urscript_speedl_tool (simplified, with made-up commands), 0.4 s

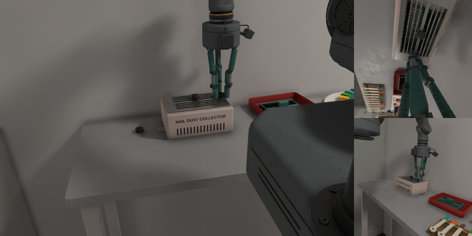R 111 319 803, 1 100 0, -91 1 41, 22. Camera 417, -2 44 90, 100 5 0

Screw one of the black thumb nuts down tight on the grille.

speedl(in_tool([0.000, -0.002, 0.001, 0.00, 0.00, 1.28]), a=5)
rq_move(224)
